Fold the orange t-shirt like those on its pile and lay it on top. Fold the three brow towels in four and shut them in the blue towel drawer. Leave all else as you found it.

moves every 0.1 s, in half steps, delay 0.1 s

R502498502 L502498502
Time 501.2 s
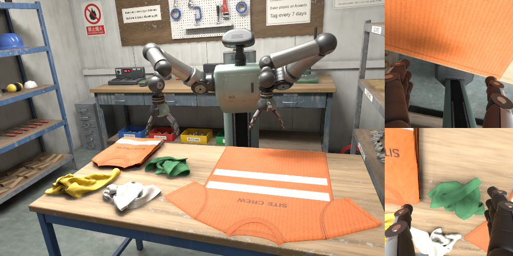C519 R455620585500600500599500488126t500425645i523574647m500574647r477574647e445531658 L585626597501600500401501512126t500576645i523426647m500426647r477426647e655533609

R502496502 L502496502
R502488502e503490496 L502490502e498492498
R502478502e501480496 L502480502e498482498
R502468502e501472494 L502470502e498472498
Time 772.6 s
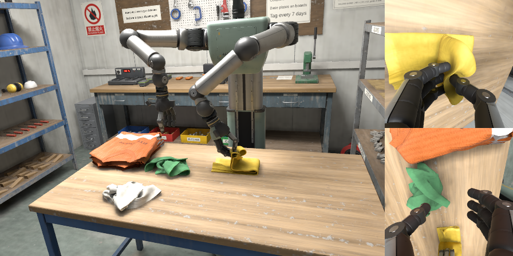C519 R460615593500600501533499594065t500458645i523540646m500540646r477540646e421510646 L537639557547587483582450471005t500510644i523494645m500487647r477493645e556528567

L486516508501500504500
L484520509
L482520507501500504500
L482520507501500504500
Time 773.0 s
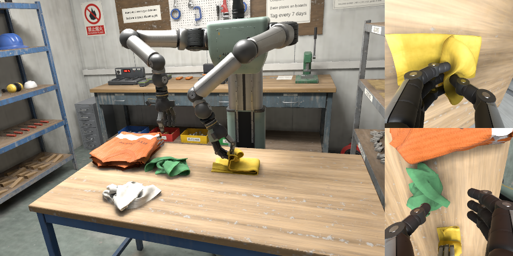C519 R460615593500600501533499594065t500458645i523540646m500540646r477540646e421510646 L533643559546588484583452471005t500510644i523494645m500487647r477493645e555530569

L484518507501500506500
L486510508503500507500t500495498i500499500m500507498r500501500
L486500508503500509500t500501500i500496501m500503499r500497501
L487496506503500509500t500506501i500492501m500499499r500493501
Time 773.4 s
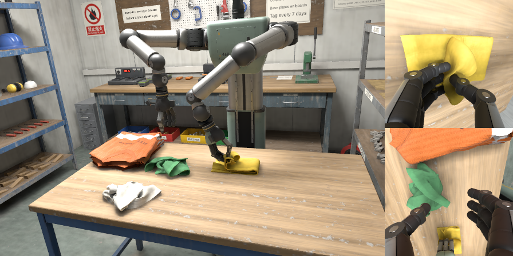C519 R460615593500600501533499594065t500458645i523540646m500540646r477540646e421510646 L529646560542590486585456470005t500510644i523493645m500487647r477492645e554533570

L487496506503500509500t500505501i500495501m500500499r500495501
L486496508503500509500t500508501i500493501m500497499r500492501
L486494508503500507500t500505501i500497501m500498500r500497501
L489496506503500507500t500506500i500495500m500495500r500495500
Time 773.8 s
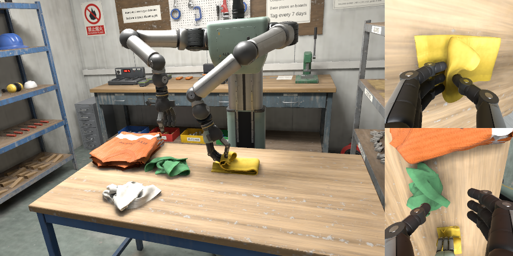C519 R460615593500600501533499594065t500458645i523540646m500540646r477540646e421510646 L526646561536592487587462470013t500516645i523486646m500486646r477485647e555532569

L489496506503500509500t500502500i500498500m500498500r500499500
L489496506503500509500t500504500i500495500m500495500r500496500
L487496506503500509500t500501500i500498500m500498500r500498500
L487498506503500509500t500504500i500495500m500495500r500495500
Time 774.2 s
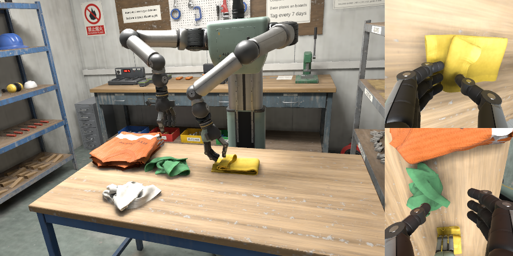C519 R460615593500600501533499594065t500458645i523540646m500540646r477540646e421510646 L522645562531594489589467469021t500520645i523482646m500482646r477482647e557531567

L486496508503500507500t500501500i500498500m500499500r500498500
L488496508503500507500t500505500i500495500m500496500r500495500
L488494508503500509500t500502500i500498500m500499500r500499500
L495482505503500509500t500505500i500496500m500496500r500496500
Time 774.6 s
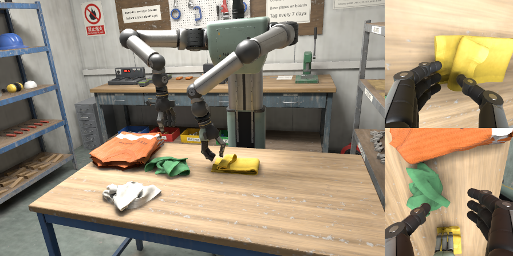C519 R460615593500600501533499594065t500458645i523540646m500540646r477540646e421510646 L519645564526596491591473468027t500523645i523478646m500478647r477478647e558531566

L504468503502500511500t500501500i500499500m500499500r500499500
L508462501504500511500t500504500i500496500m500495500r500495500
L508460503504500511500t500501500i500499500m500498500r500498500
L508462503504500511500t500505500i500495500m500495500r500495500
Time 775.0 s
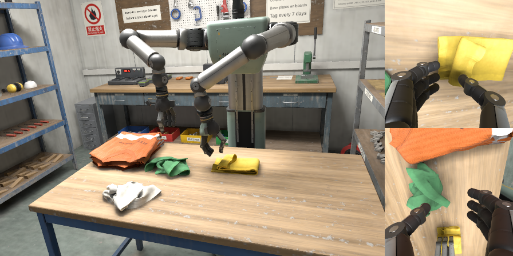C519 R460615593500600501533499594065t500458645i523540646m500540646r477540646e421510646 L518639564519598493593480468033t500526645i523475646m500475647r477475647e563526561

L511464504504502509500t500507500i500493500m500493500r500493500
L533470500503510507500t500510500i500490500m500491500r500491500
L556476494503518507500
L569478492503522507500
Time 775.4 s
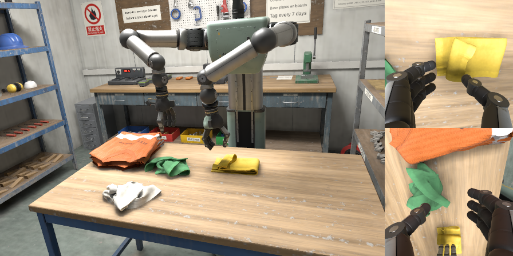C519 R460615593501600501533499594065t500458645i523540646m500540646r477540646e421510646 L523632564512599495592487462048t500533645i523468646m500468647r477468647e572520555

L570480492503522505500m500498500e564466471
L569480492503522505500e565470475
L567480492503524505500r500499500e569474478
L568480494503524505500e573476481
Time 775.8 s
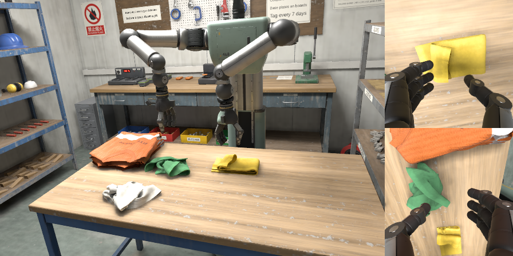C519 R460615593500600501533499594065t500458645i523540646m500540646r477540646e421510646 L538627563507600496584492447054t500536645i523465646m500465647r477465647e587513548

L568480494505522505500e574476485
L570480492505522505500
L571482490503522505500
L571480490503524505500
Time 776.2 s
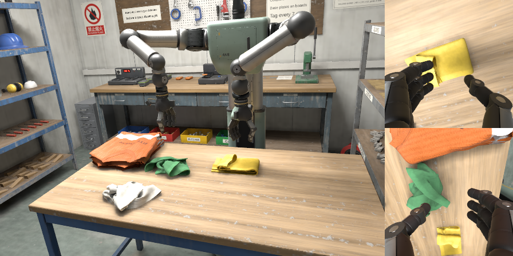C519 R460615593501600501533499594065t500458645i523540646m500540646r477540646e421511646 L552623561502600498574497433054t500537645i523465646m500465647r477465647e604508544

L564482493504522503500
L539488497502512502500
hold
hold
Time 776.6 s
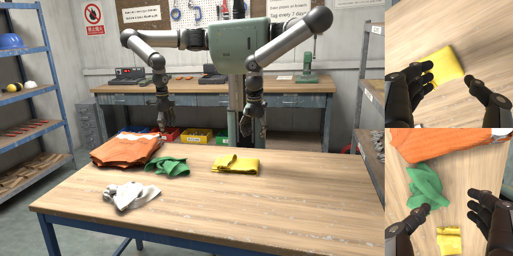C519 R460615593500600501533499594065t500458645i523540646m500540646r477540646e421511646 L563620560499600500565500424054t500537645i523465646m500465647r477465647e620505544

hold
L502498502
hold
L500504498500496500500t500499500r500501500
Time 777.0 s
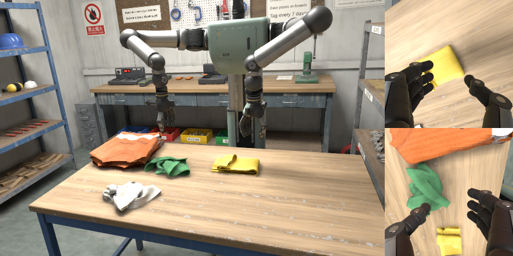C519 R460615593500600501533499594065t500458645i523540646m500540646r477540646e421511646 L562620560500600500565500424054t500537645i523465646m500465647r477465647e620505544

L495512495502486502500t500496500i500502500m500502500r500502500
L487522494505480507500t500498500i500501500m500501500
L483528491505476507500t500496500i500505500m500504500r500504500e501526496
L480534488503476507500t500495500i500505500m500505500r500505500e491530496
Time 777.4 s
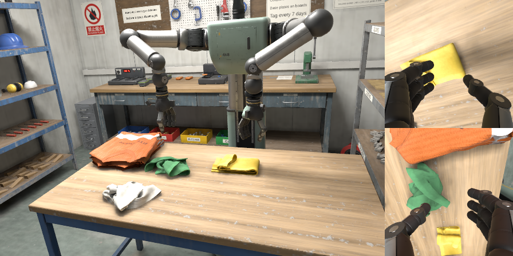C519 R460615593500600501533499594065t500458645i523540646m500540646r477540646e421511646 L560624559497600502573504432051t500535645i523466646m500466647r477466647e620507544

L476536487503478507500i500505500m500505500r500505500e491536496
L476540487505478507500t500495500i500505500m500505500r500505500e492538497
L478540488505476507500t500496500i500505500m500505500r500505500
L479540490503476507500t500495500i500505500m500505500r500506500
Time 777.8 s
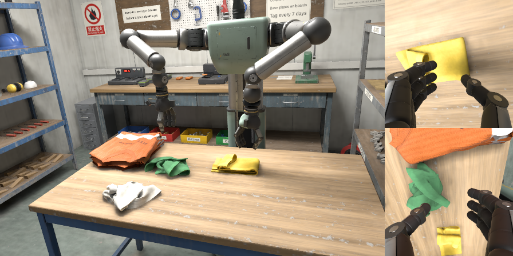C519 R460615593500600501533499594065t500458645i523540646m500540646r477540646e421511646 L554632556492600504584509446041t500530645i523471646m500471647r477472647e618514543

L481540491503478507500t500495500i500505500m500505500
L485538493503478507500t500494500i500505500m500505500r500505500
L491534494503476507500t500499500i500500501m500501500r500501500
L496530497503482507500t500496499i500502500m500502500r500503500
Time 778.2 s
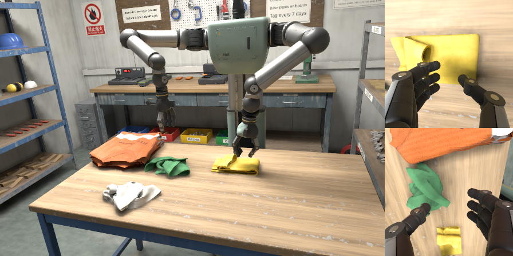C519 R460615593500600501533499594065t500458645i523540646m500540646r477540646e421511646 L550641554487599505591514461030t500525645i523477646m500477647r477477647e618523543

L500528500t500498500
L502526502t500497499
L502526502500500500500t500494498i500504499m500503499r500503499
L502526500t500499500i500501500m500501500r500501500e499530504
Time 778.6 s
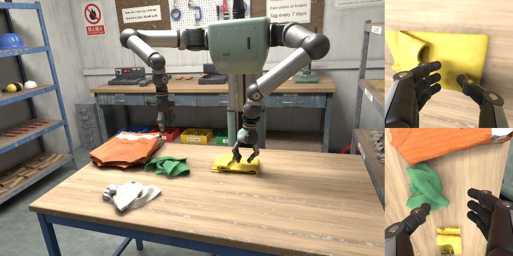C519 R460615593500600501533499594065t500458645i523540646m500540646r477540646e421511646 L550647554485599505593516467026t500522645i523478647m500478647r477479647e618529543

L502522500t500501501i500501500r500499500e503530505
L504520503t500502501r500499500e501526504
L504514503
L502508502t500504500i500497500m500498500r500497500
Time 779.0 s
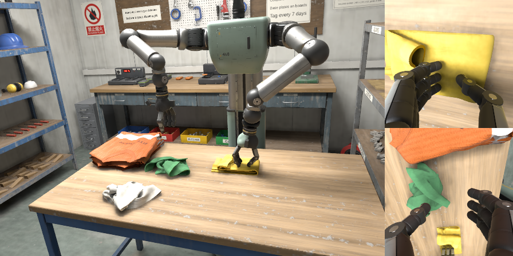C519 R460615593500600501533499594065t500458645i523540646m500540646r477540646e421510646 L550653554485599505593516467025t500521645i523479646m500479647r477480647e618534544

L498504502498500498500t500505500
L495502503499500496500t500506500i500497500m500497500r500496500
L495500505499500496500t500508501i500496500m500495500r500495500
L495500505498500498500t500508501r500495500
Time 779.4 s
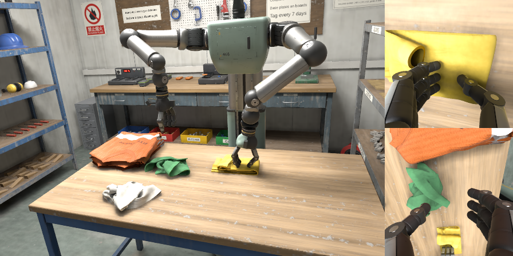C519 R460615593500600501533499594065t500458645i523540646m500540646r477540646e421510646 L549653554487599505593514467029t500524644i523477646m500478646r477477646e617535544

L495500503498500498500t500510501i500493500m500494500r500492500
L495500503498500498500i500495500m500497500r500494500
L495500505498500498500t500511500i500494500m500494500r500491500
L497502504498500498500t500509500i500497500m500496500r500496500
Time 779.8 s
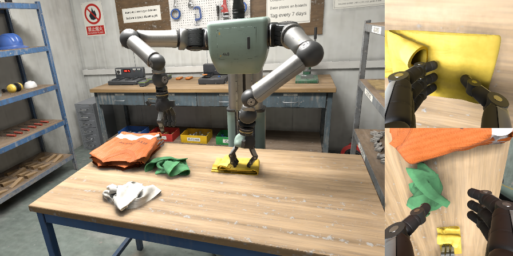C519 R460615593500600501533499594065t500458645i523540646m500540646r477540646e421510646 L547653554489599504594512467040t500530644i523471646m500473646r477470646e614535544

L497502504t500512500i500495500m500494500r500494500
L497502504500500498500r500498500
L497500504t500512500i500492500m500494500r500494500
L497500504498500498500t500510501i500495500r500497500
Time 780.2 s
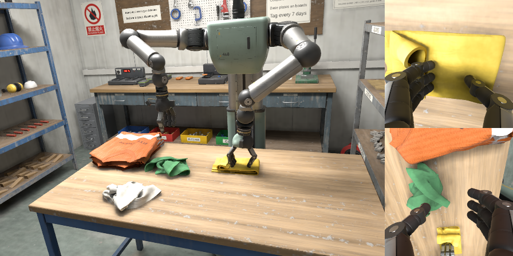C519 R460615593500600501533499594065t500458645i523540646m500540646r477540646e421510646 L546653555491600503594510467052t500537644i523467646m500467646r477466646e611536544

L497502504t500512500i500493500m500493500r500493500
L497502504500500498500t500509501i500496501m500495501
L497500504500500498500t500511500i500493500m500494500r500493500
L497500504i500496500m500495500
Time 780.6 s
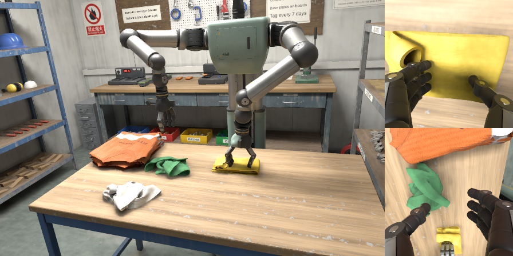C519 R460615593500600501533499594065t500458645i523540646m500540646r477540646e421510646 L544653555492600503594508467066t500545645i523461647m500461647r477460646e609536545

L499500504t500511500i500494500m500493500r500493501
L499502504
L497502504498500498500t500510500i500494500m500494500r500494500
L497500504
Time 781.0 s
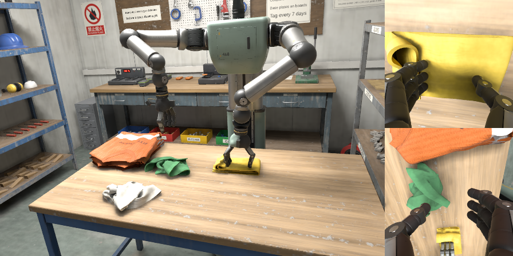C519 R460615593500600501533499594065t500458645i523540646m500540646r477540646e421510646 L543653556493600502594508467079t500551645i523456647m500455647r477454647e607536545

L495500503t500510499i500494500m500495500r500494499
L497502504t500507499m500495500
L497502504t500509499i500494500m500494500r500494500
L497500504t500505499i500496500m500496500r500497500
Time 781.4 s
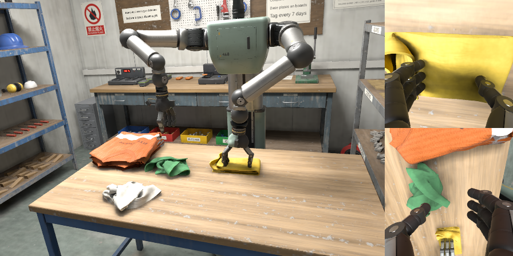C519 R460615593500600501533499594065t500458645i523540646m500540646r477540646e421510646 L542653556494600502594506467089t500557645i523450647m500450647r477449646e605536545

L497500504t500507499i500494500m500493500r500495500
L497500504500500498500t500504499i500498500m500497500r500498500
L497500504t500506500i500495500m500495500r500495501
L497500504t500503500i500498500m500499500r500498500
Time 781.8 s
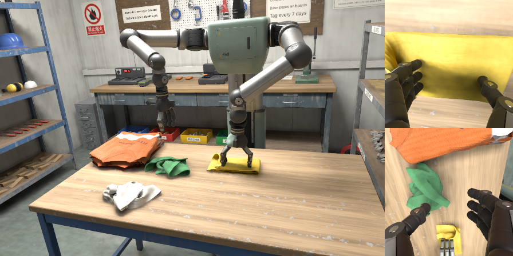C519 R460615593500600501533499594065t500458645i523540646m500540646r477540646e421510646 L541653557495600502594505467098t500561644i523446647m500445647r477445646e603537545

L497500504t500505500i500495500m500495500r500494500
L497500504t500502500i500497500m500497500r500497500
L495500505t500504500i500494500m500494500r500493500
L495500505t500501500i500497500m500497500r500496500
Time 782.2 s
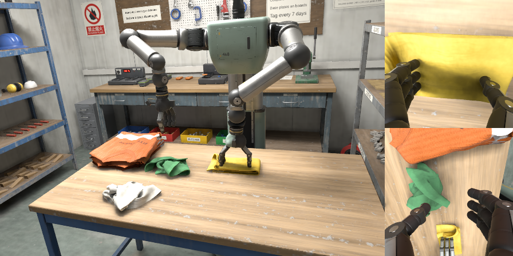C519 R460615593500600501533499594065t500458645i523540646m500540646r477540646e421510646 L540653557495600502594505467106t500565644i523442647m500442647r477441647e602537546

L495500503t500504500i500495500m500495500r500493500
L495500503t500501500m500498499r500497499
L495500505498500500500t500504500i500494500m500495500r500496500
L495500503t500501501i500497500m500497500r500499500
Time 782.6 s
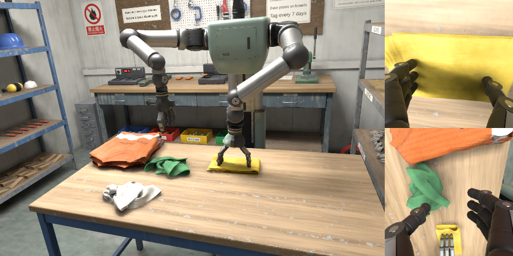C519 R460615593500600501533499594065t500458645i523540646m500540646r477540646e421510646 L538653558495600502594505467114t500569644i523437647m500438647r477435647e601537546

L495500503t500504500i500495500m500494500r500496500
L495496505501500496500t500506500i500492499m500492499r500494500
L491490506498500489500t500504501i500490499m500490499r500492500
L487486506495500485500t500500502i500492499m500493500
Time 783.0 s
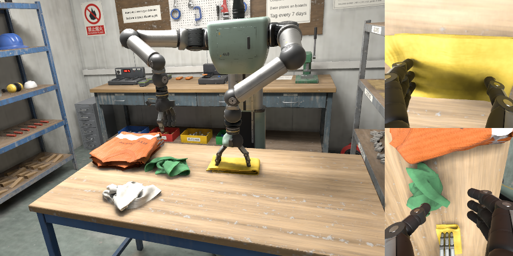C519 R460615593500600501533499594065t500458645i523540646m500540646r477540646e421510646 L537653558498600501594502466126t500574644i523430647m500430647r477430647e598537547

L486482508493500484500i500498500m500498500r500498500e440486516
L482484509494500489500t500499501i500502501m500502501r500501500
L478490510
L475492512500498498500i500502500m500501500
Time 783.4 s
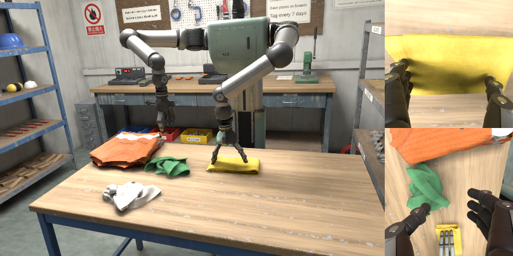C519 R459615593500600501533499594065t500458645i523540646m500540646r477540646e421510646 L533650560508600497594492467126t500574645i523426647m500426647r477427647e587535549

L473494513
L482484511500500502500
L501466506501500504500
L518454501503500507500
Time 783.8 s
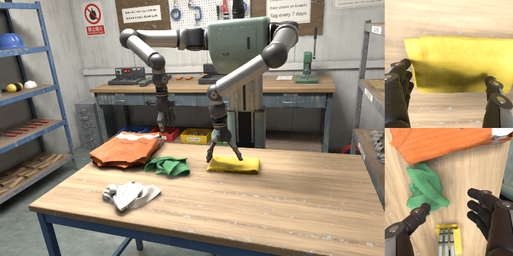C519 R460615593500600501533499594065t500458645i523540646m500540646r477540646e421510646 L528647562507600497594492467126t500575645i523427647m500427647r477427647e582535551

L522450502503500509500
L522452502503500509500e538468482
L520452502503500507500e533466486
L514462502501500504500
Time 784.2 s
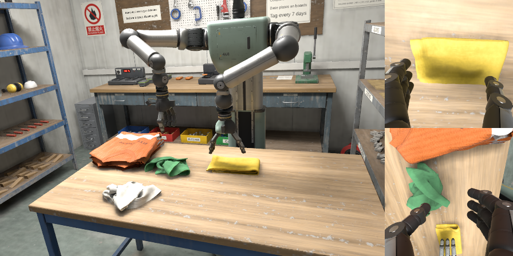C519 R460615593500600501533499594065t500458645i523540646m500540646r477540646e421510646 L532637562502600499594498467126t500575645i523427646m500427647r477427647e590528547

L508482503502500502500
hold
hold
hold
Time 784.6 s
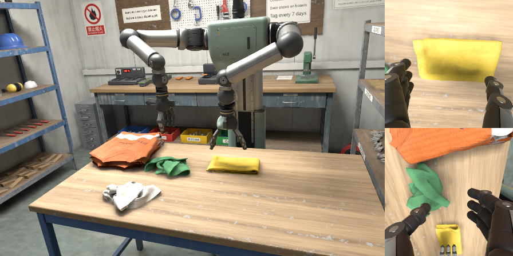C519 R460615593500600501533499594065t500458645i523540646m500540646r477540646e421510646 L533633562500600500594500467126t500575645i523427646m500427647r477427647e594525546

hold
hold
L504498501
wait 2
L504500501
hold
B499500500
B491501500
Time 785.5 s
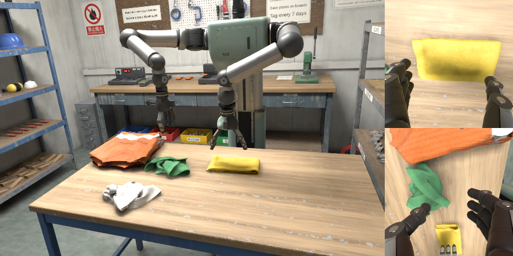C519 R460615593500600501533499594065t500458645i523540646m500540646r477540646e421510646 L533634562500600500594500467126t500575645i523427646m500427647r477427647e595525546

L502498502 B477502499
B462503498
B451503498
B445504498
